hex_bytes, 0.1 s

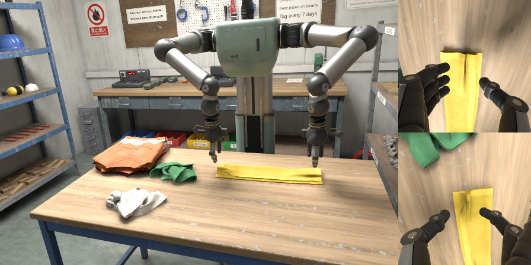R 36 540 1235, 7 98 18, 33 -19 93, 50, tips 0 -34 145, 23 102 129, 0 33 147, -23 102 129. L 424 543 1129, 6 98 18, -33 19 -93, 50, tips 0 34 145, 23 -33 147, 0 -33 147, -23 -33 147. Base. Camera 1449, -3 33 94, 100 8 0

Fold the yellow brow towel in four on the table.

80080080080080080090F8008008008008008008008008008008008008057F88017D880580090C800800800800800800800800800800800800800800800
